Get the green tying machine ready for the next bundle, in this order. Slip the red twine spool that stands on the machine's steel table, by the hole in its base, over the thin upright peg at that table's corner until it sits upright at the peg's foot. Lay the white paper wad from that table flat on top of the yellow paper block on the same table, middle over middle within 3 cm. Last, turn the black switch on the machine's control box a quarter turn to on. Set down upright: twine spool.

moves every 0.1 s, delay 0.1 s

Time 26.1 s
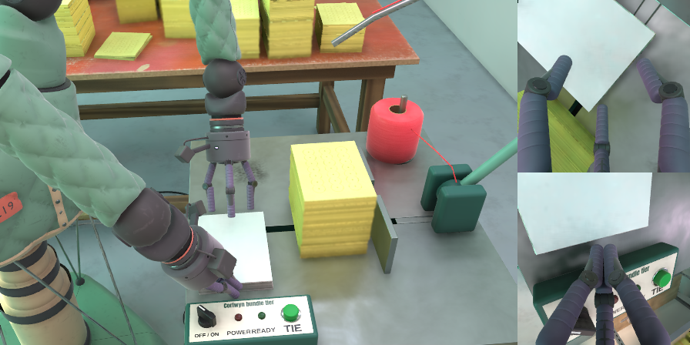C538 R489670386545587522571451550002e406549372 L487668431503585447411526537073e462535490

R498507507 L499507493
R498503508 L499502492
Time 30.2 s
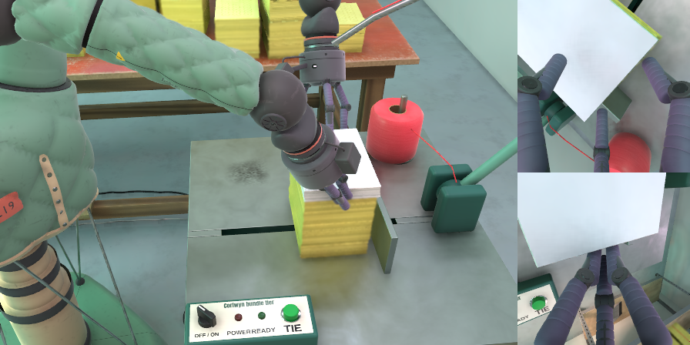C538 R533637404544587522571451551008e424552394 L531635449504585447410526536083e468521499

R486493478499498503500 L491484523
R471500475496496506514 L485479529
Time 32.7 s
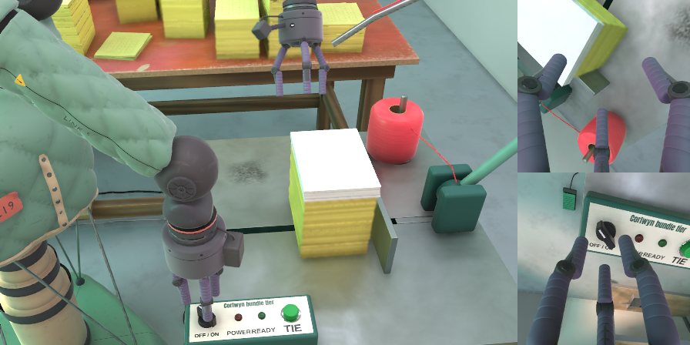C538 R479654369500600500565500576037e409539375 L522624466504585447410526535083e456511507

R498518500
R499517500
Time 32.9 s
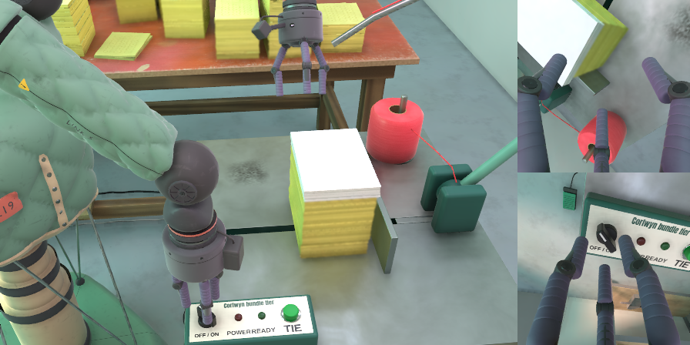C538 R479657369500600500565500576037e410542375 L522624467504585447410526535083e456511507

R499515500
R498510500
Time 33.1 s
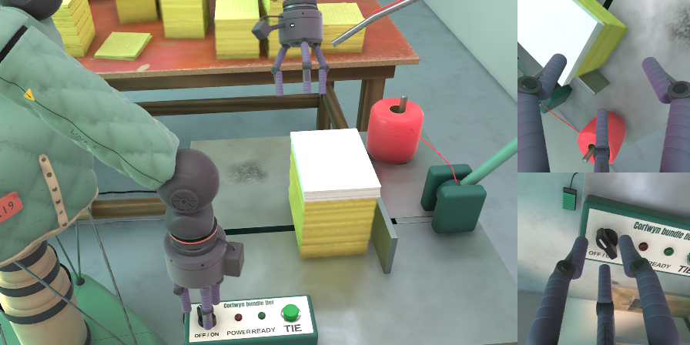C538 R479660369500600500565500576037e411544375 L522624466504585447410526535083e456511507

hold
hold
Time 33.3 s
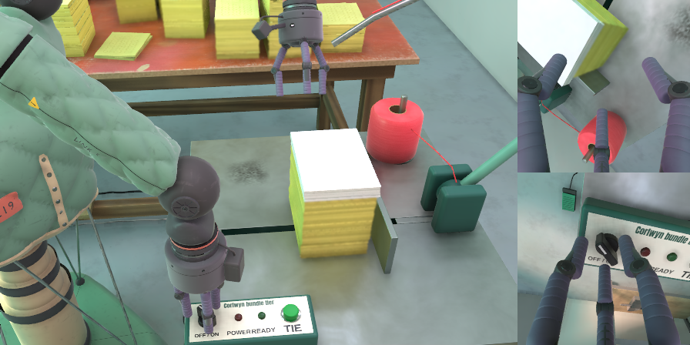C538 R479662369500600500565500576037e411545374 L522624466504585447410526535083e456511507

R499499500500499500463
hold
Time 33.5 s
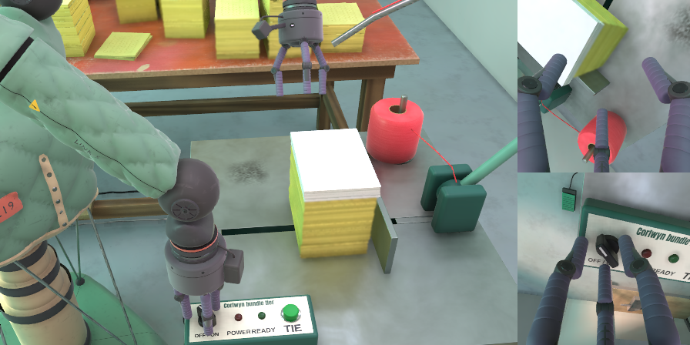C538 R479662369500600500565500576037e411545374 L522624466504585447410526535083e456511507

hold
R499498500500500500500
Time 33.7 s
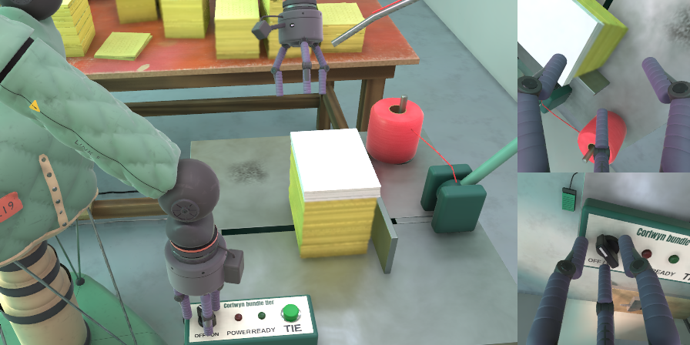C538 R479663369500600500565500576028e411545374 L522624466504585447410526535083e456511507

hold
hold
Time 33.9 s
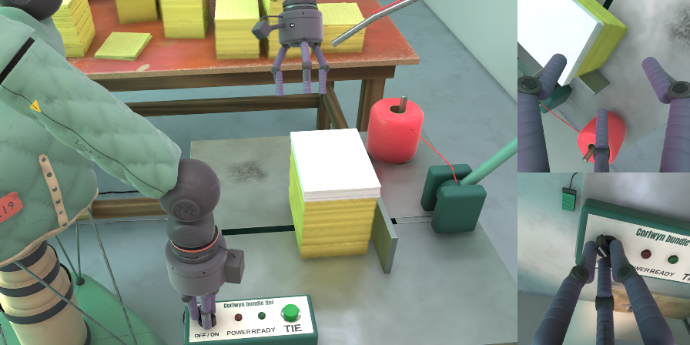C538 R479663369500600500565500576016e411545374 L522624466504585447410526535083e456511507

R499498499500502500500
R498498500500510500500
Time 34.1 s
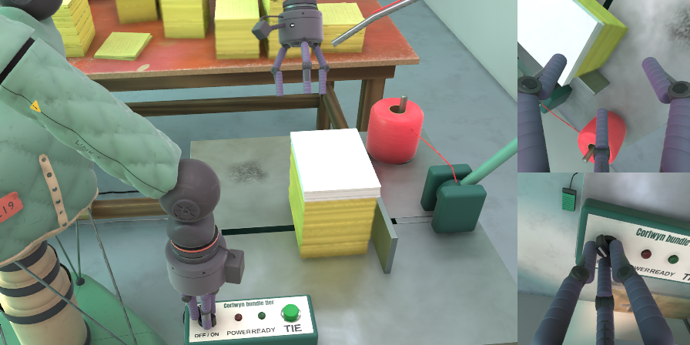C538 R479663369500600500565500576016e412545374 L522624466504585447410526535083e456511507

R498498500500520500500
R498498500500536500500
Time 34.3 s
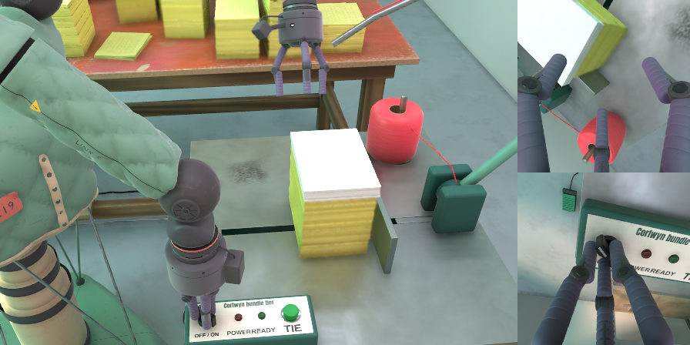C538 R479663369500600500569500573016e411545374 L522624467504585447410526535083e456511507

R498498501499549500500
R498498501499560500500
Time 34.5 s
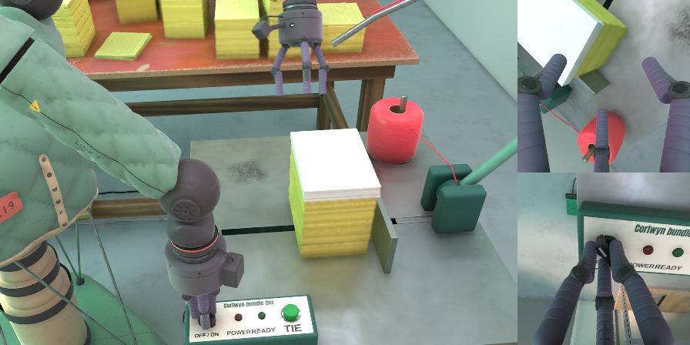C538 R479663369500600500582500558016e411545375 L522624467504585447410526535083e456511507

R498498501499565500500
R498498501499566500500
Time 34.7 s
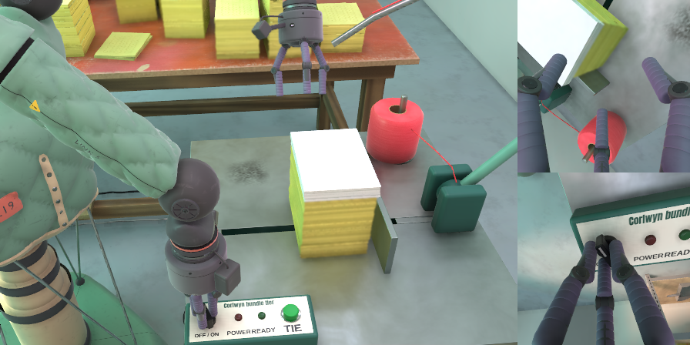C538 R479663370500600500596500527016e411545375 L522624467504585447410526535083e456511507

R498498501499564500500
R499498501499557500500
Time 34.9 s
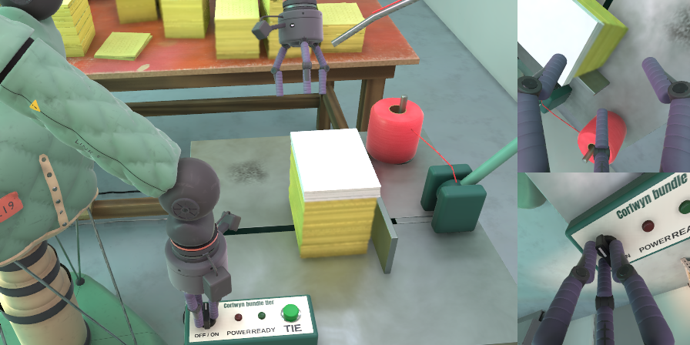C538 R479663370500600500600500500016e411545375 L522624467504585447410526535083e456511507

R498498500499549500500
R498498500499538500500
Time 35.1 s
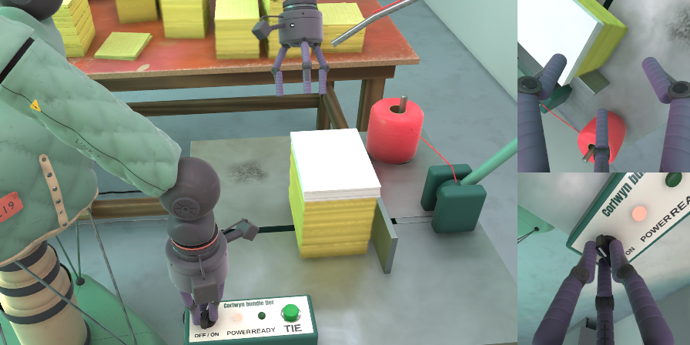C538 R479663370500600500592500461016e411546376 L522624466504585447410526535083e456511507

R498498500499528500500
R498498499499517500500
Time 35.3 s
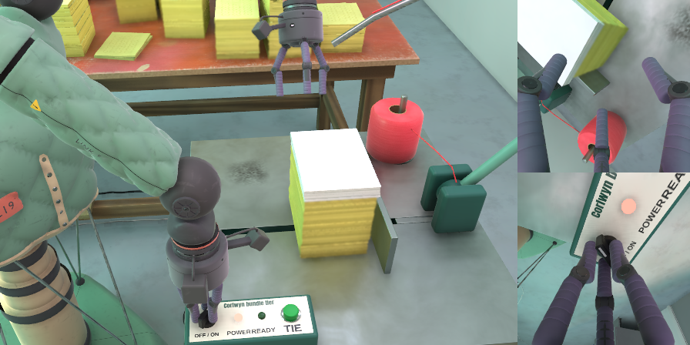C538 R479663370500600500582500442016e411546376 L522624467504585447410526535083e456511507

hold
hold
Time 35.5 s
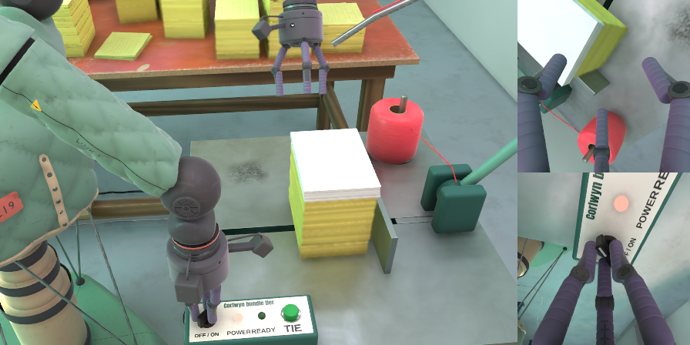C538 R479663370500600500576500435016e411546376 L522624466504585447410526535083e456511507

hold
hold
R499498500500500500500
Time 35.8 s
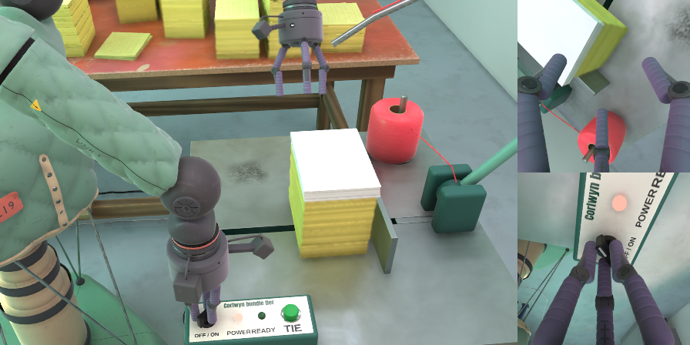C538 R479663370500600500576500435016e411546376 L521624466504585447410526535083e456511507

hold
hold
L499498500
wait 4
R499498500500500500522
hold
hold
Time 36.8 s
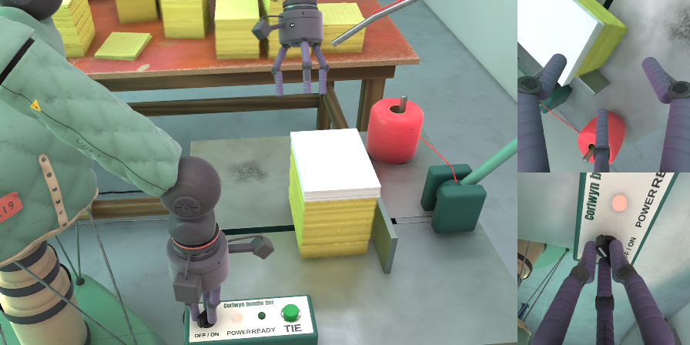C538 R479663370500600500576500435016e411546376 L522624466504585447410526535083e456511507

hold
hold
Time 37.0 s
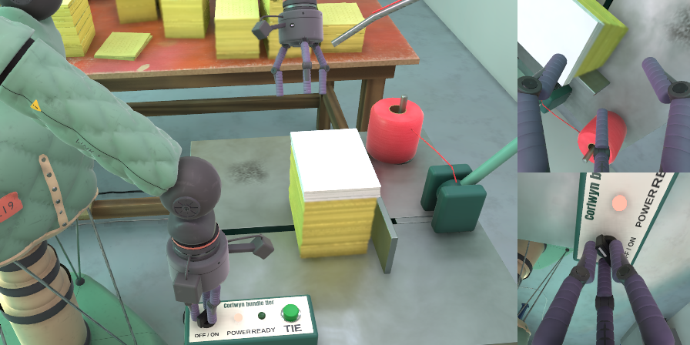C538 R479662370500600500576500435023e411546376 L522624466504585447410526535083e456511507

hold
hold
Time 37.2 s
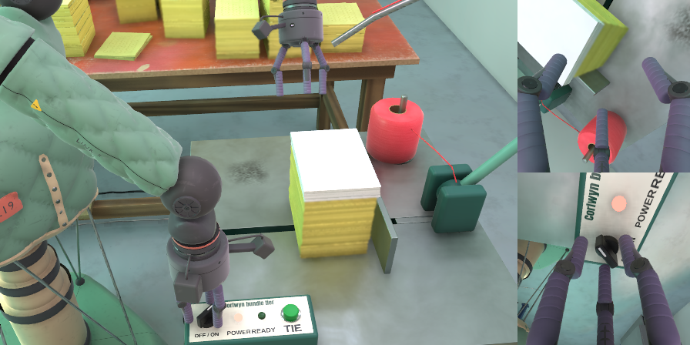C538 R479662370500600500576500435038e411546376 L522624467504585447410526535083e456511507

R498493500500501500500
R497484499499501500525
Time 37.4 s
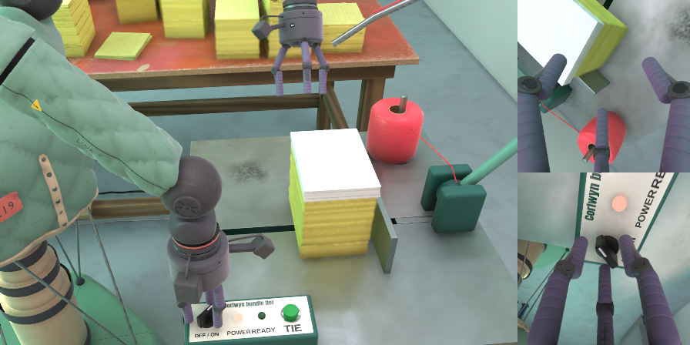C538 R479662371500600500576500435038e411546376 L522624467504585447410526535083e456511507

R497470499
R497456500500500500540
